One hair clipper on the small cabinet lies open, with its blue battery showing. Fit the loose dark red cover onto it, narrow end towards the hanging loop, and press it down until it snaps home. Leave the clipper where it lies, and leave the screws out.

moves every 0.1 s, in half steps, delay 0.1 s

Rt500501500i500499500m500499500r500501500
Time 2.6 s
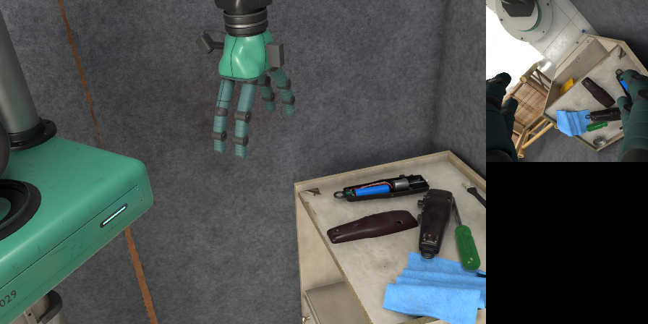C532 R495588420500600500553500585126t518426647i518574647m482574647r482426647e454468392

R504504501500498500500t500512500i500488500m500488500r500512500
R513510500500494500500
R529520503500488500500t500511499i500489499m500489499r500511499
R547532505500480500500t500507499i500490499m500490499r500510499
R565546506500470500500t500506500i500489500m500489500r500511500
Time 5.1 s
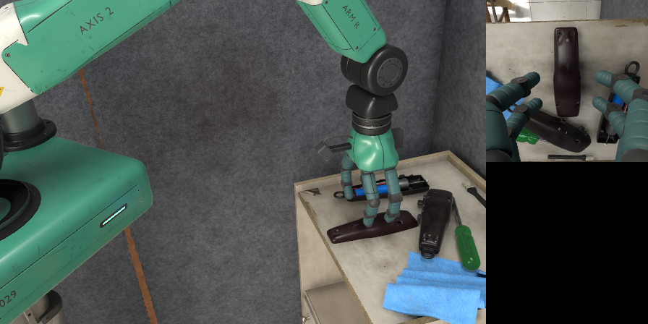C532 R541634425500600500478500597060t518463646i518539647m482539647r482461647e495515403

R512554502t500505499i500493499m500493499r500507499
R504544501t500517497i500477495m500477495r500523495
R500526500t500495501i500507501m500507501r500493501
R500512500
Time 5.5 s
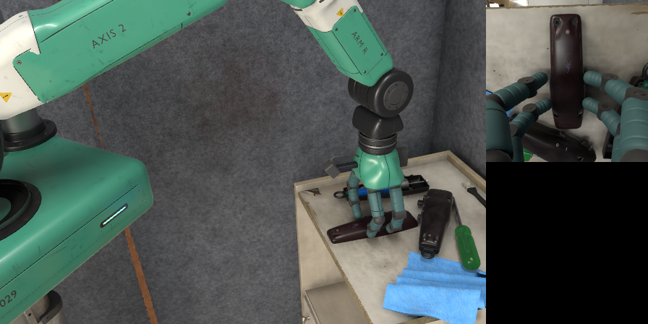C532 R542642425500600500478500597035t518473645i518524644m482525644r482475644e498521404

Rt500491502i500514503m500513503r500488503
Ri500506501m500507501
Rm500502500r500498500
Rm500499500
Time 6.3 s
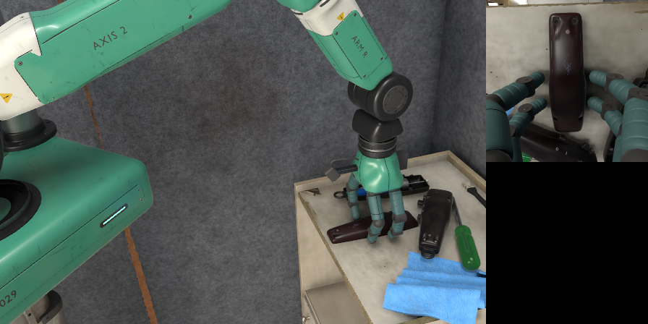C532 R542643425500600500478500597045t518470647i518531647m482532647r482468647e498522404

Rt500502499i500497499m500496499r500504499
Rt500513495i500481493m500479493r500520493
Rt500524489i500465484m500463483r500536483
Rt500530486i500458478m500456477r500543477
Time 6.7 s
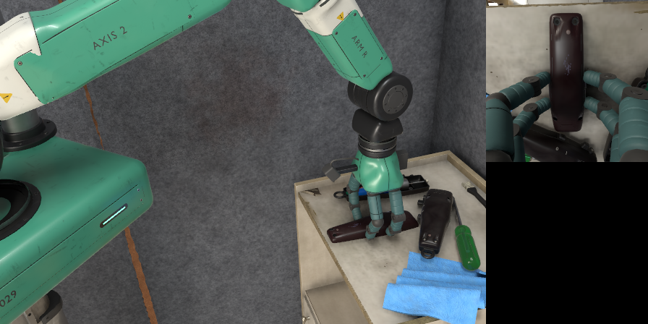C532 R542643425500600500478500597035t518475646i518526646m482528647r482473647e498522404

Ri500459479r500542478
R500494500
R500486500r500541479
R500468503
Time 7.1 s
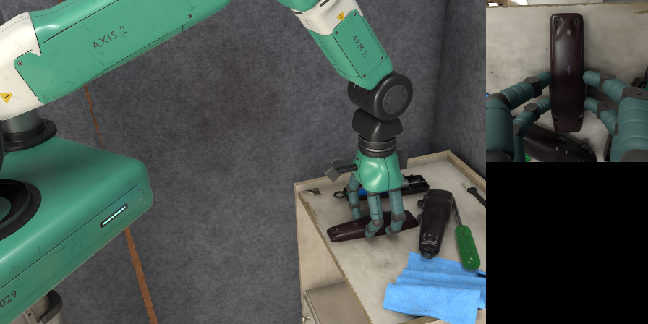C532 R542642425500600500478500597033t519476645i518526646m482527646r482474646e498522404

R502448507
R511432524
R523432552500504500500
R535448577500510500500
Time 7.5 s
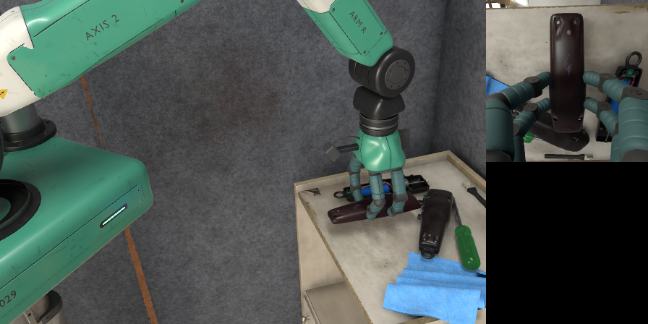C532 R543632428500600500478500598033t519476645i518525646m482527646r482474646e496516404

R543474594499514502500
R542500591500512500500
R537518579500510500500
R526524554
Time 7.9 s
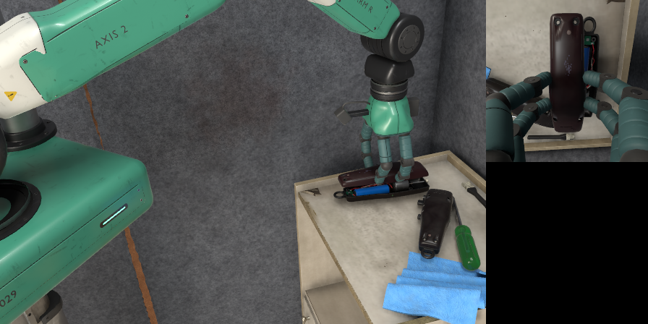C532 R551628445500600500486500599033t519476645i518526646m482527646r482474646e495524411

R515526533
R507520516
hold
R503504503
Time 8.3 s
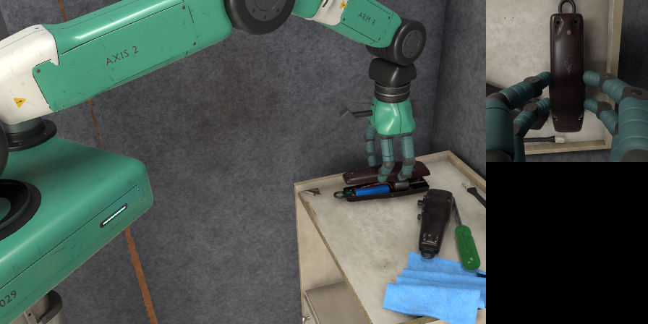C532 R554632451500600500487500599033t519476645i518526646m482527646r482474646e496536415

hold
hold
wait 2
R500506500
R500512500
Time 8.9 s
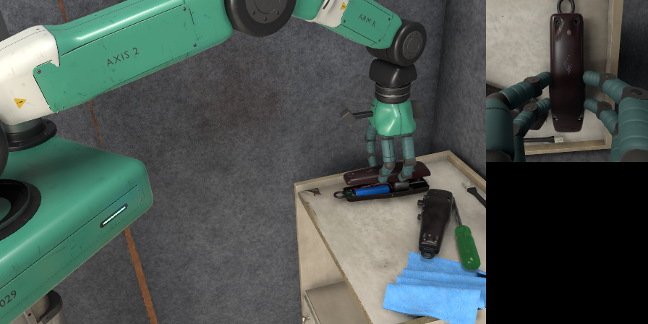C532 R554633451500600500487500599033t519476645i518526646m482527646r482474646e496537415

R498520499500498500500
R501522498
R501520498
R500516500
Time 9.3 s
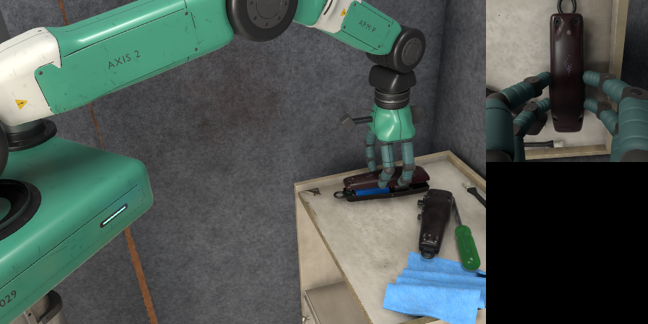C532 R554636451500600500486500599033t519476645i518526646m482527646r482474646e496539415

R500512500
R500510500
R500510500
R500514500
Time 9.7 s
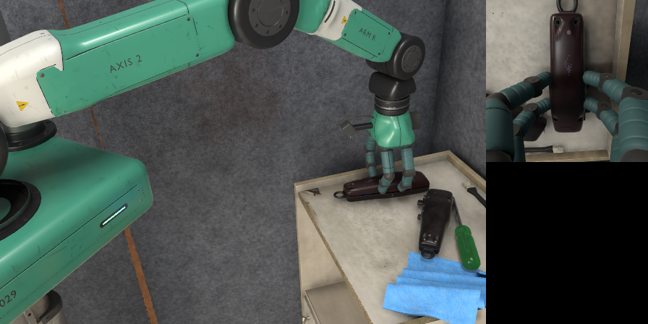C532 R554639451500600500486500599033t519476645i518526646m482527646r482474646e497541415

R500520500
R500528500500500500500
R500534500
R500536500
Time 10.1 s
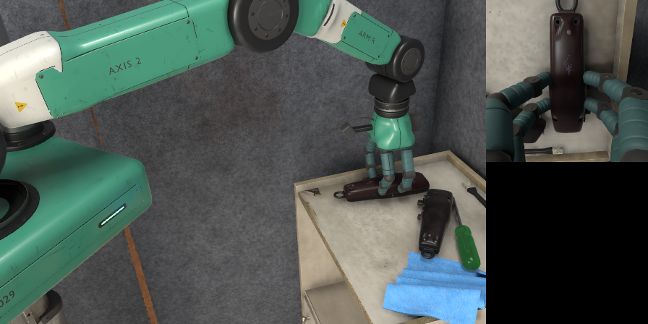C532 R554639451501600501486500599033t519476645i518525645m482527646r482474646e497542416

R500538500m500458479
R500536500
R498526499
R498516499
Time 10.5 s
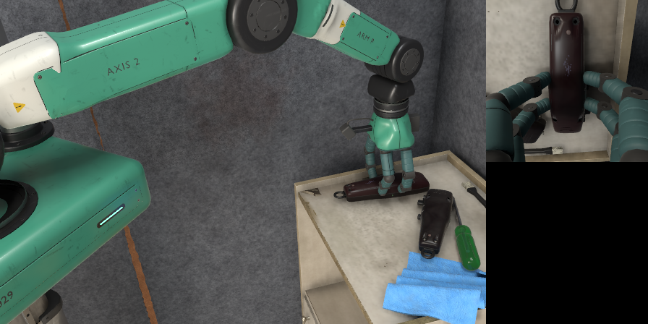C532 R554640451501600501486500599033t519476645i518525645m482527646r482473645e497543416

R498508499
R498502499
R501500498
hold
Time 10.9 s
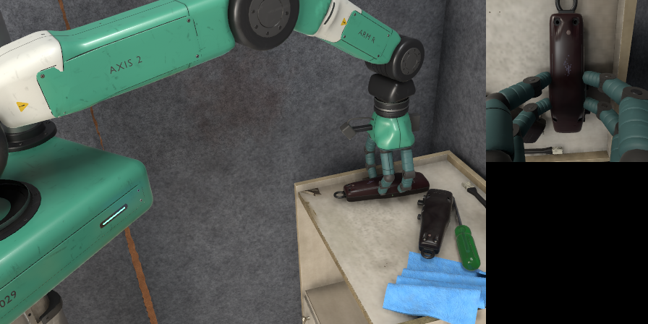C532 R554639451500600500486500599033t519476645i518525645m482527646r482473646e497541416

hold
hold
R498500499t500522492i500468487m500467487r500533487
Rt500508498i500488497m500488497r500512497
R500498500t500499500i500501500m500501500r500499500
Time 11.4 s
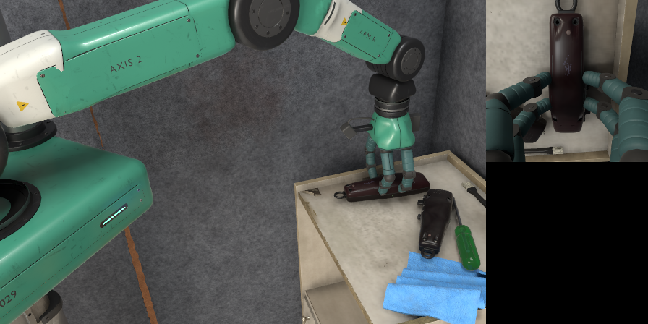C532 R554639451500600500486500599034t519476645i518525646m482527646r482473646e497541415

Rt500497500i500503500m500503500r500497500
R500492500t500495500i500504500m500504500r500496500
R500482500t500482500i500518500m500517500r500483500
R497466500t500478500i500522500m500520500r500480500
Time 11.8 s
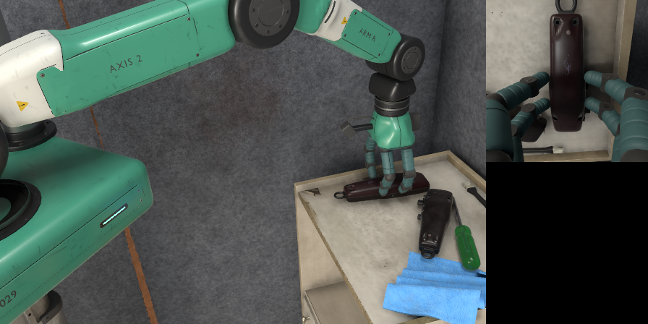C532 R554638451500600500486500599042t519471646i518529646m482531646r482469646e497541415

R496450499t500483500i500518500m500516500r500484500
R491430495t500492500i500509500r500492500
R486414491t500498501
R479402485
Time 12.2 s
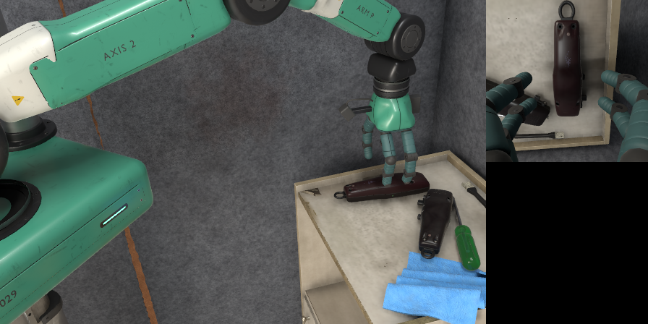C532 R553628450500600500486500599081t519452646i518549646m482548646r482452646e496533415

R471402482
R468416479
R468436482
R479462488
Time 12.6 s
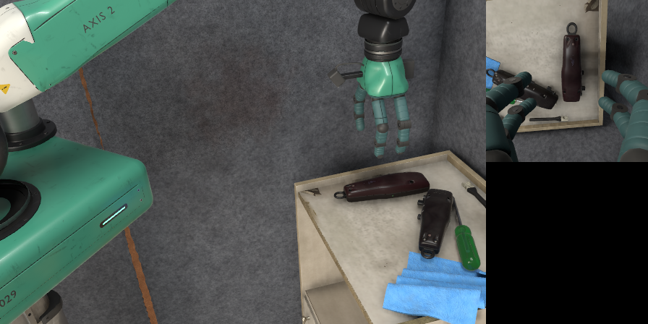C532 R547610447501600500486500599082t519451647i518549646m482549646r482451647e491515412

R489482494
R497496497
hold
hold
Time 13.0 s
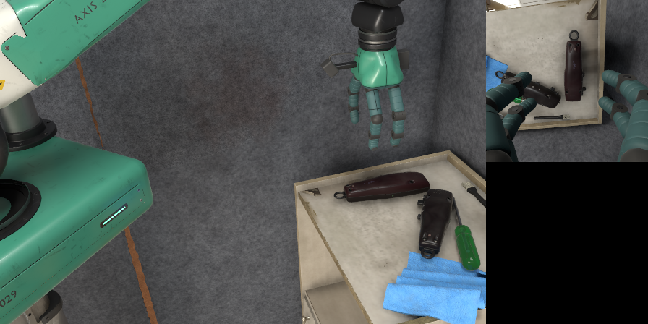C532 R545607445500600500486500599082t519451647i518549646m482549646r482451647e488509410

R500500500
hold
hold
hold
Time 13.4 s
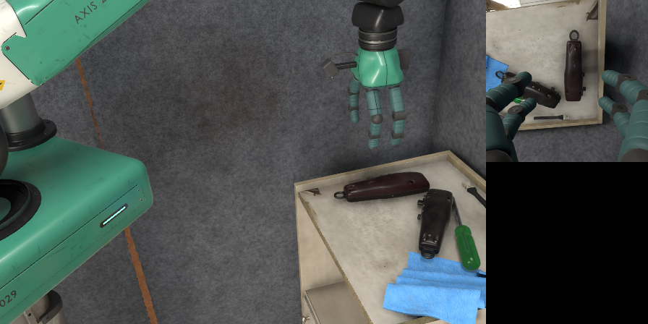C532 R545607445500600500486500599082t519451647i518549646m482549646r482451647e488509410

hold
hold
hold
hold
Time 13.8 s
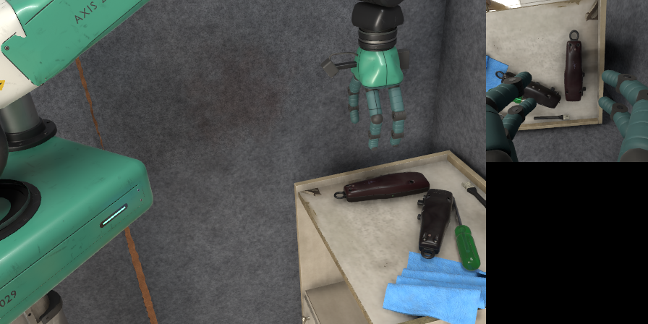C532 R545607445500600500486500599082t519451647i518549646m482549646r482451647e488509410

done
